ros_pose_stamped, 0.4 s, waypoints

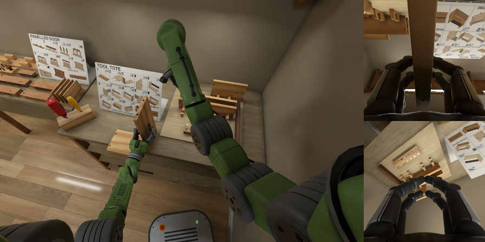R 625 -84 1160, 20 -16 -97, 76 65 5, 0, tips 18 -5 146, 18 8 146, -18 9 147, -18 -10 147. L 569 107 940, 94 -35 0, 35 94 0, 9, tips 19 12 146, 18 -13 146, -18 -12 146, -18 13 145. Base. Camera 103 -9 1664, 55 -7 -83, -13 -99 0
right_pose: {position: {x: 0.6245, y: -0.0838, z: 1.1596}, orientation: {x: 0.419, y: 0.898, z: -0.031, w: 0.127}}
right_gripper: {position: 0.0000}
right_thumb: {thumb_x: 0.0185, thumb_y: -0.0053, thumb_z: 0.1459}
right_index: {index_x: 0.0184, index_y: 0.0077, index_z: 0.1460}
right_middle: {middle_x: -0.0184, middle_y: 0.0093, middle_z: 0.1468}
right_ring: {ring_x: -0.0184, ring_y: -0.0105, ring_z: 0.1470}
left_pose: {position: {x: 0.5688, y: 0.1066, z: 0.9400}, orientation: {x: 0.126, y: 0.695, z: -0.125, w: 0.697}}
left_gripper: {position: 0.0087}
left_thumb: {thumb_x: 0.0189, thumb_y: 0.0117, thumb_z: 0.1458}
left_index: {index_x: 0.0184, index_y: -0.0129, index_z: 0.1459}
left_middle: {middle_x: -0.0184, middle_y: -0.0122, middle_z: 0.1461}
left_ring: {ring_x: -0.0184, ring_y: 0.0125, ring_z: 0.1454}
base: {forward: 0.0000, left: 0.0000, turn_left: 0.000}

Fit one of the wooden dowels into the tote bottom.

right_pose: {position: {x: 0.6291, y: -0.0578, z: 1.1808}, orientation: {x: 0.190, y: 0.973, z: -0.064, w: 0.117}}
right_thumb: {thumb_x: 0.0185, thumb_y: -0.0031, thumb_z: 0.1454}
right_index: {index_x: 0.0184, index_y: 0.0034, index_z: 0.1448}
right_middle: {middle_x: -0.0184, middle_y: 0.0022, middle_z: 0.1446}
right_ring: {ring_x: -0.0184, ring_y: -0.0031, ring_z: 0.1440}
left_pose: {position: {x: 0.5674, y: 0.1066, z: 0.9379}, orientation: {x: 0.128, y: 0.694, z: -0.124, w: 0.697}}
left_gripper: {position: 0.0000}
left_thumb: {thumb_x: 0.0193, thumb_y: -0.0214, thumb_z: 0.1256}
left_index: {index_x: 0.0174, index_y: 0.0350, index_z: 0.1069}
left_middle: {middle_x: -0.0194, middle_y: 0.0357, middle_z: 0.1051}
left_ring: {ring_x: -0.0194, ring_y: -0.0326, ring_z: 0.1114}
base: {forward: 0.0001, left: -0.0003, turn_left: 0.000}
